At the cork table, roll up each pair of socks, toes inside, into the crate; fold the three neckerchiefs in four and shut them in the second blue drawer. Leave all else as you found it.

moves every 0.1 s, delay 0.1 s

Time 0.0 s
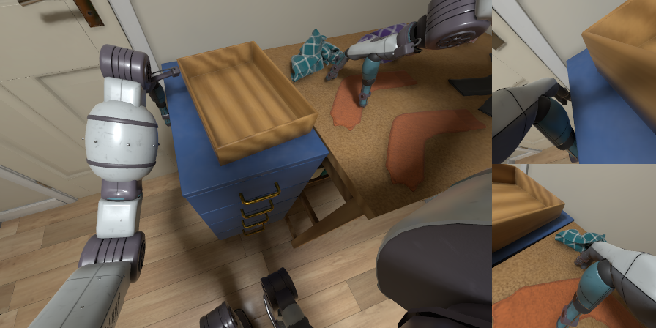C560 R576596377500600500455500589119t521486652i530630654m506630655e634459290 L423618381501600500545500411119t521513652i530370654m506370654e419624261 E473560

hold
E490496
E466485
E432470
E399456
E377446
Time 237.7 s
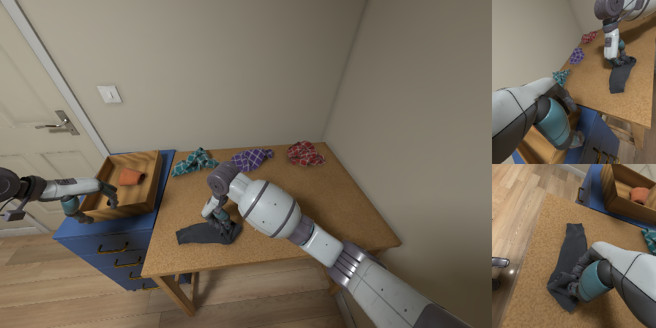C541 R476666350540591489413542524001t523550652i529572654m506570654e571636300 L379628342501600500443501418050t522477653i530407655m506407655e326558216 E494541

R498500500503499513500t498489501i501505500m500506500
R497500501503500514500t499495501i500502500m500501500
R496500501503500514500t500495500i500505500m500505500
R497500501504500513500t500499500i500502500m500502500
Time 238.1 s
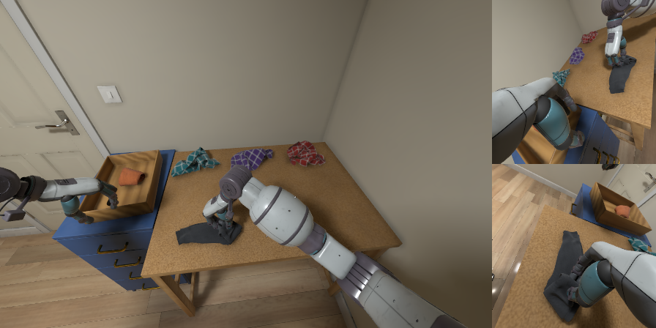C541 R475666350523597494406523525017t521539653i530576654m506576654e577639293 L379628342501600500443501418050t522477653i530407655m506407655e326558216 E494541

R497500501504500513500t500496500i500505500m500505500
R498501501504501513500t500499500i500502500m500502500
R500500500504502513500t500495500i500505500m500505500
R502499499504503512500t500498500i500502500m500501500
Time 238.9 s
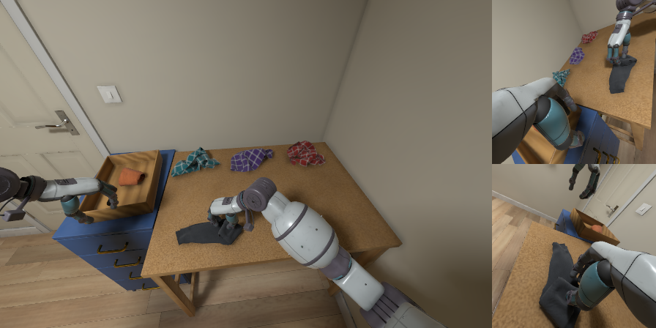C541 R475662350490599504407490535031t521532653i530584654m506583654e588646276 L379628342501600500443501418050t522477653i530407655m506407655e326558216 E494541

R515481495503508507500t500495500i500504500m500505500
R511486496502506504500t500493500i500506500m500507500
R506493499501503502500t500490500i500510500m500510500
Rt500489500i500511500m500511500
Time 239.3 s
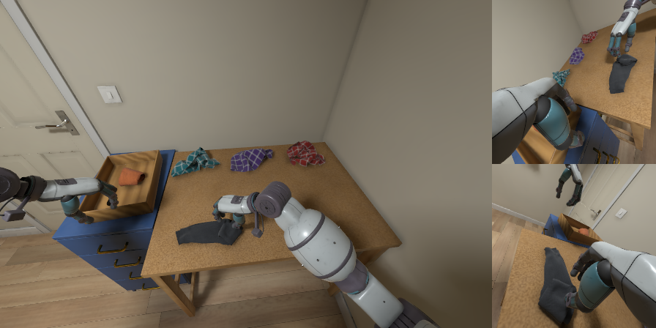C541 R480655349482598509412480544043t521526653i530590654m506590654e594647267 L379628342501600500443501418050t522477653i530407655m506407655e326558216 E494541

hold
hold
hold
R505501496501501503500m500499500
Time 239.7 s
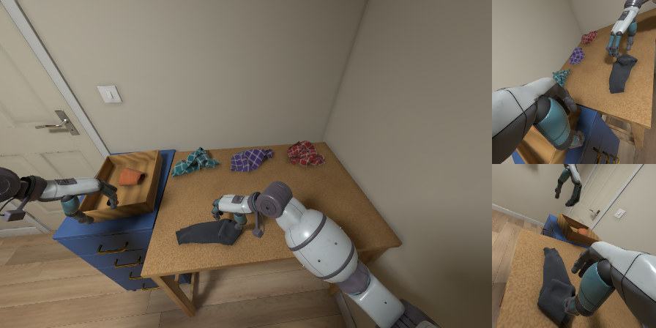C541 R480655349482598509412480544061t521517653i530599654m506599654e594647266 L379628342501600500443500418050t522477653i530407655m506407655e326558216 E494541

R510503493502502505500t500501500i500499500
R515507490504503508500
R515509490505503509500m500499500
R512514491505502509500t500504500i500498500
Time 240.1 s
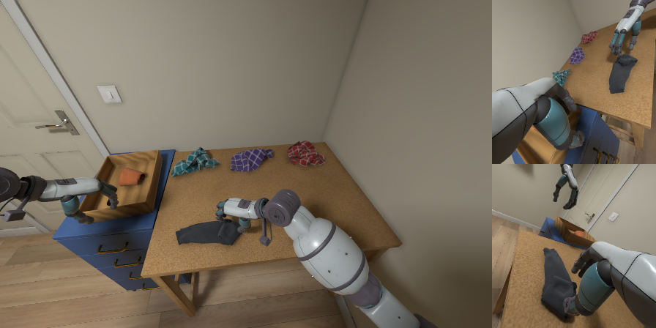C541 R484656346475596514416471546060t521518653i530598654m506598654e599648259 L379628342501600500443501418050t522477653i530407655m506407655e326558216 E494541

R507515495504502508500t500501500i500499500
R504519498503501507500e506502475
R503521500503500505500
R502519500503500504500
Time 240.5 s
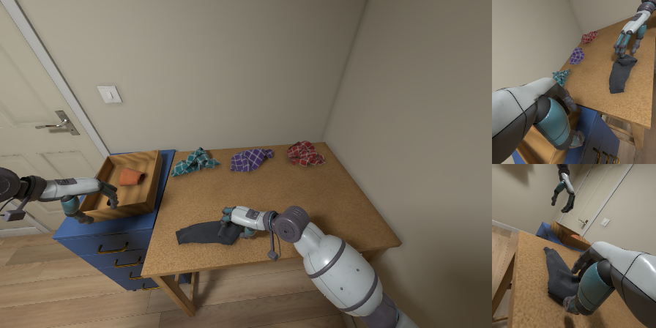C541 R486663344465592519420460545058t521519653i530597654m506598654e604648246 L379628343501600500443501418050t522477653i530407655m506407655e326559216 E494541

R501514499
hold
R500502500
hold
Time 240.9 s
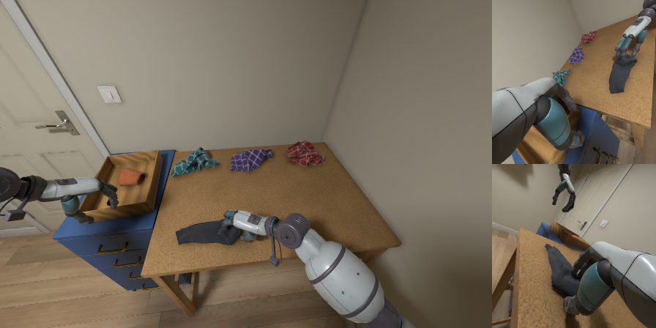C541 R486667345463590521421457544057t521520653i530597654m506598654e605648243 L379628343500600500443500418050t522477653i530407655m506407655e326559216 E494541

Rt500498500
hold
Rt500498501
R499502500t500502500i500497500m500497500
R498503501500500501500i500499500m500499500
R497505501t501508500i500495500m500497500
R497505502t501517498i500490499m500495499
R496506502t501517498i500489499
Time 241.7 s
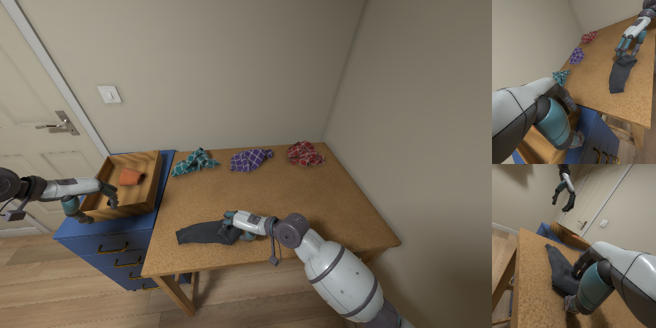C541 R486668345462590521421457545050t521524653i530594654m506596654e605649243 L379628343500600500443500418050t522477653i530407655m506407655e326559216 E494541

R496505502t502523495i500484497m500490498
R498502501t502518495i500487497m500490498
R499501501t501515496i500489498m500490499
R498502501501500500500t501509498i500492499m500492500
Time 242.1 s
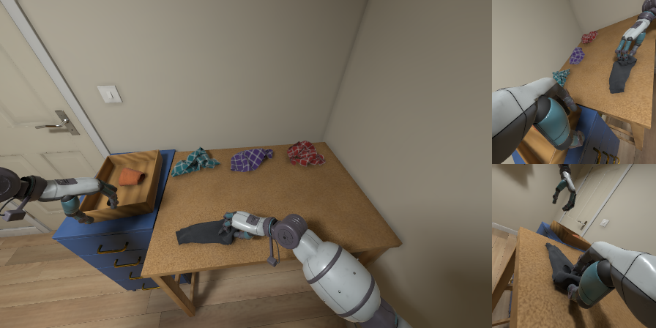C541 R485669345462590521422457545013t523547648i530578652m506585652e604649243 L379628342501600500443500418050t522477653i530407655m506407655e326559216 E494541

Rt500507499i500492499m500494500
R498502501t501509498i500491498m500493499
R498502501t501511497i500490498m500493499
R497502501t501512496i499489497m501493498
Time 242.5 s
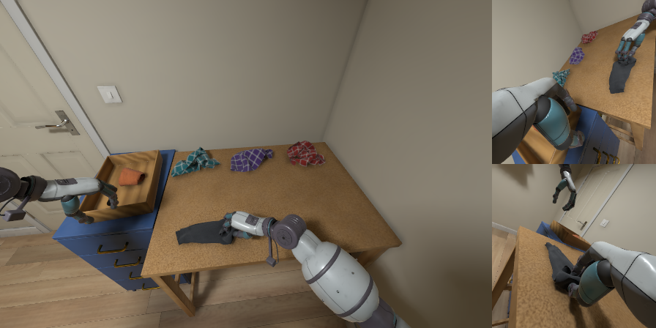C541 R484670346462590522422456544008t523549649i530575653m506580653e603649243 L379628343501600500443500418050t522477653i530407655m506407655e326559216 E494541

R498502501t501512496m501493499
R498502501t501513495i499488496m501493498
R498502501t501514495
R498502501i500488496m500493498
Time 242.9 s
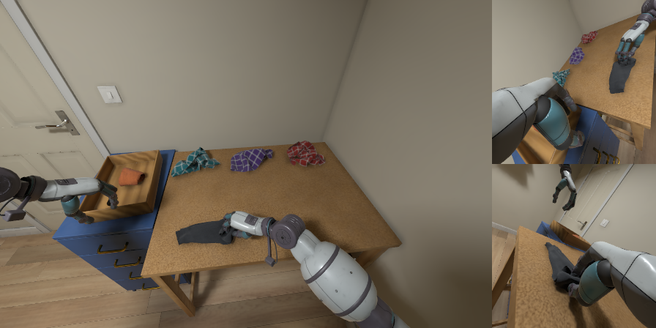C541 R484670346462590522422456544007t522549650i529574653m506577653e603650244 L379628343500600500443500418050t522477653i530407655m506407655e326559216 E494541

hold
Rt502515495i500488496
hold
Ri500487496m500493498
Rt501516495
hold
Ri500486495m501492497
Rt502517494
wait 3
R497499501498499497500
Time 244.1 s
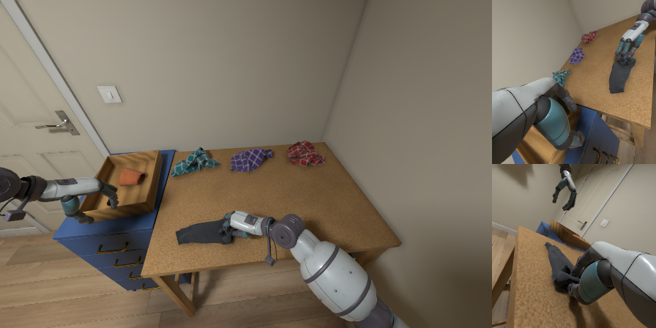C541 R483670346462590522422456544006t523549651i531574654m506576654e602650244 L379628343500600500443500418050t522477653i530407655m506407655e326559216 E494541

R496495502496497494500
R494490503495495490500
R493488503494494488500m500492497
R492487503493494487500i499486495
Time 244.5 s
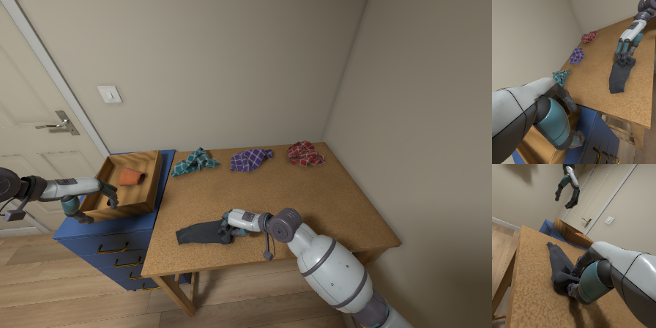C541 R483668346468593517417464543006t523549651i531574654m506576654e601649250 L379628343500600500443500418050t522477653i530407655m506407655e326559216 E494541

R492489503493494486500t501518493
R492491503494493486500i499486495
R491492503495492487500
R490493502496491487500
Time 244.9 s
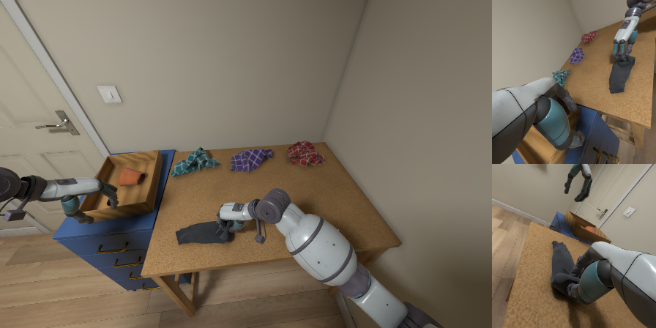C541 R480664347486599506409484537005t523548651i530573653m506575654e596646267 L379628343500600500443500418050t522477653i530407655m506407655e326559216 E494541

R489493502496490487500i499486495m500493497
R487494501496490488500
R486495501497490488500
R486497501497491487500
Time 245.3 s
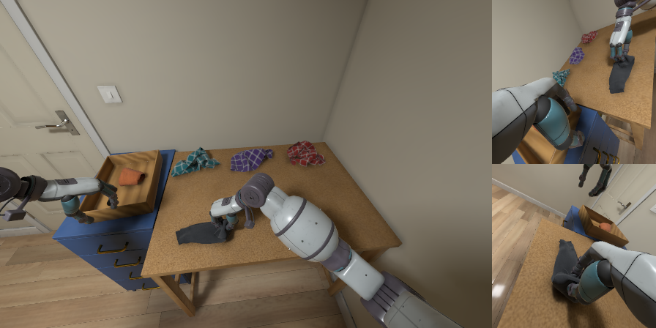C541 R476662348503600500403503525005t524548652i530573653m505574653e588642283 L379628343500600500443500418050t522477653i530407655m506407655e326559216 E494541

R486497501497491487500t501520492m501493498
R486498500497491487500
R486499500498490487500
R485501499499491487500i499486495
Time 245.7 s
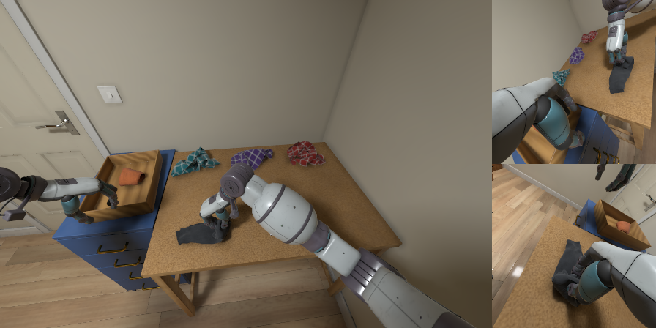C541 R472661348521598498403521512005t524547652i530573653m506573653e578637296 L379628342500600500443500418050t522477653i530407655m506407655e326559216 E494541

R485503499500491487500
R484505498500491486500
R485507498500491486500i500486495
R484509497500492486500m500494498e472485521
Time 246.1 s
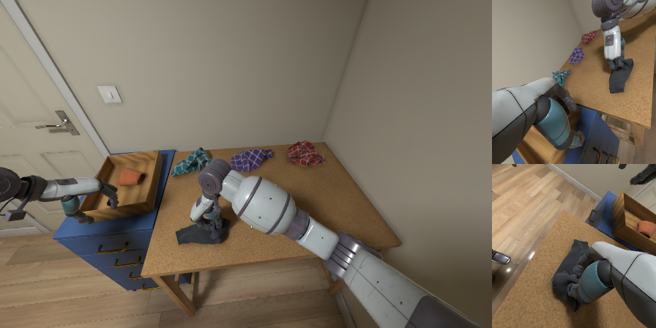C541 R467661348539592502408539499005t524547652i529572653m506572653e567631305 L379628342500600500443500418050t522477653i530407655m506407655e326559216 E494541

R484510498500492487500e476480524
R487508499501493490500t500521492e481479522
R491506499500495493500i500486495e487484515
R496504499e494492507
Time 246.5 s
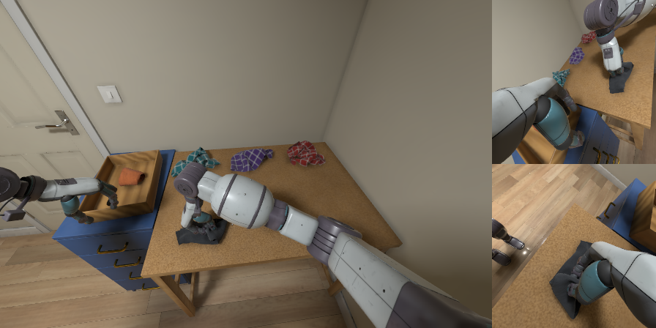C541 R461665347555583507418556490004t524547652i529572653m505572653e557624314 L379628342500600500443500418050t522477653i530407655m506407655e326558216 E494541

Ri500485495m501494498
hold
Rt500522492
hold
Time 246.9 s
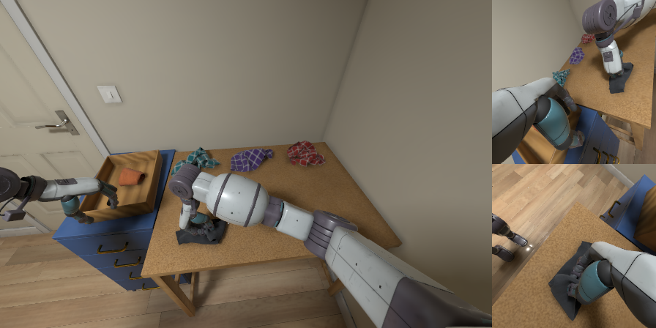C541 R460666347557581508419558488004t524547652i530571654m506572653e555622316 L379628342500600500443500418050t522477653i530407655m506407655e326559216 E494541

hold
R498500500500500503500t500521492e505498501
R497499499499499506500t500520492i500487495e510497502
R497498499499499509500t499514495i500490497m500496499
R497498499498500512500t498503499i500497499m499500500
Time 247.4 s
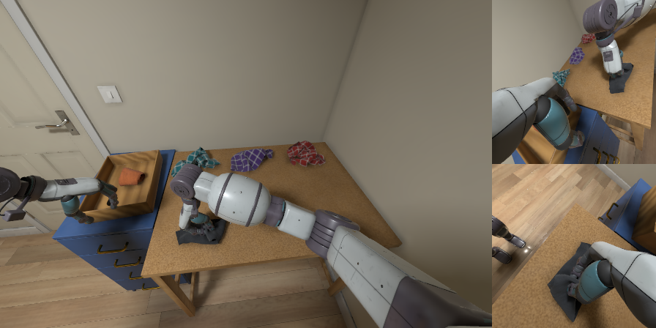C541 R460665347554584508417555488004t525547653i530572654m506572653e557621317 L379628343501600500443501418050t522477653i530407655m506407655e326559216 E494541

R497499499498500513500t497494501i499504501m500505501
R497499499498500513500t497495500i499502500m500502500
R497499499498500513500t497492500i500506500m501505500
R497499500498500513500t498496500i500502500m500501500
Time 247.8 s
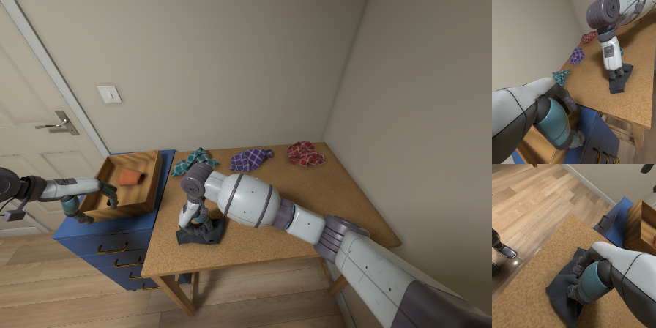C541 R457665346539592506409540486012t522542653i530574655m506575654e563624313 L379628342501600500443501418050t522477653i530407655m506407655e326558216 E494541

R496499500498500513500t498494500i500504500m500504500
R497501500498500513500m500502500
R498500500498500513500t499493500i500505500m500505500
R498500499498500513500t500496500i500502500m500502500
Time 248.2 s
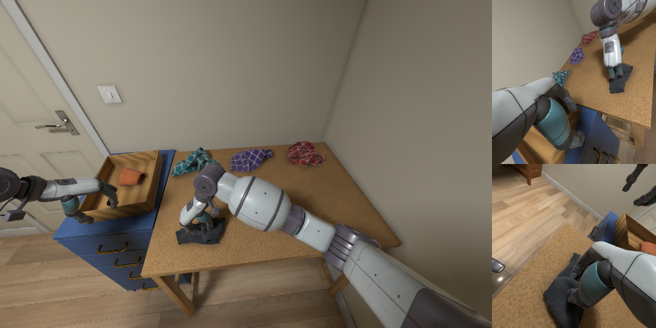C541 R455665346522598504404522485022t520536653i530578654m506579654e569628308 L379628342501600500443501418050t522477653i530407655m506407655e326558216 E494541

R499500500498500513500t500494500i500504500m500504500
R500501500498500512500t501497500i500502500m500502500
R502500500498502512500t501494500i500505500m500505500
R504497501499504511500t501497500i500502500m500502500
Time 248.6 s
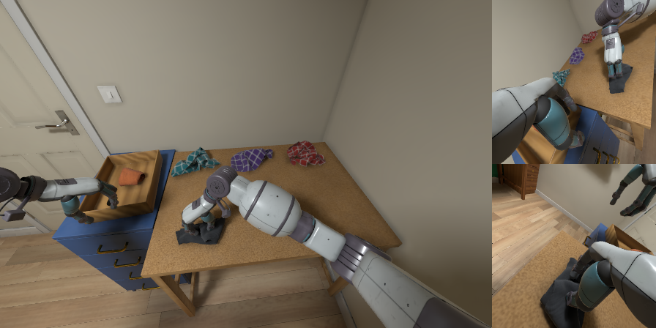C541 R454665346504600501401504485032t520530653i530582655m506583654e574633302 L379628342501600500443501418050t522477653i530407655m506407655e326558216 E494541

R508492501499506510500t501495500i500505500m500505500
R510486501500507509500t501497500i500503500m500502500
R514482502500508508500t501494500i500506500m500505500
R516478502499507508500t500501500i500502500m500502500
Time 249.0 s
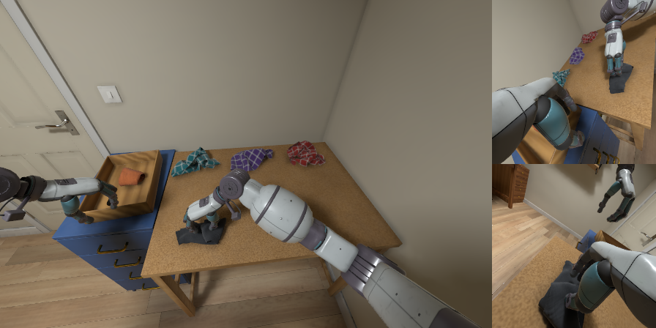C541 R456662346490599500401490492041t521525653i530587655m506587654e581636296 L379628342501600500443501418050t522477653i530407655m506407655e326558216 E494541

R514480502499506507500t500499500i500505500m500505500
R510486501500504504500t500497500i500507500m500507500
R505494500500502502500t500493500i500509500m500510500
Rm500507500
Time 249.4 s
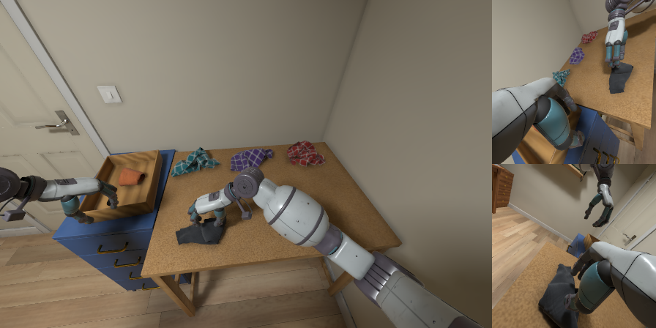C541 R461654347481598501402481501049t522523653i530592655m506592654e588636291 L379628342501600500443501418050t522477653i530407655m506407655e326558216 E494541

hold
Rt500498500
hold
hold
R506502503500503502500i500501500
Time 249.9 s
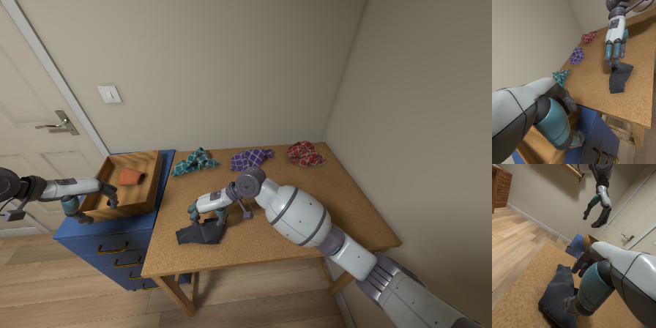C541 R462653347480598501402480501061t521517653i530599655m506599655e589636291 L379628342501600500443500418050t522477653i530407655m506407655e326559216 E494541

R512504505500505505500t500499500m500501500
R518508506501507508500i500501500
R519510506501508509500t500499500i500501500m500501500
R516514504501508510500
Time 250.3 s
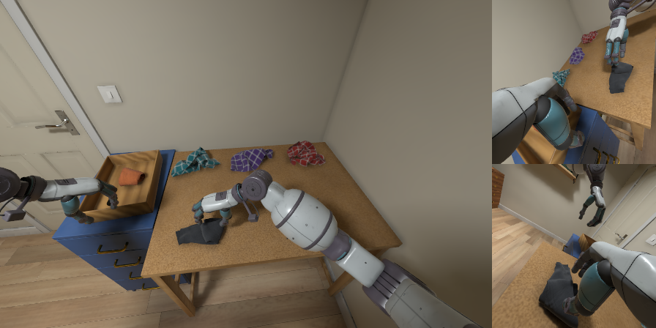C541 R465655348474597502404474507063t521516653i530599655m506600655e593638285 L379628342501600500443501418050t522477653i530407655m506407655e326558216 E494541

R510516503501507510500
R506520501501504508500
R503522500501502506500
R502520500501501505500
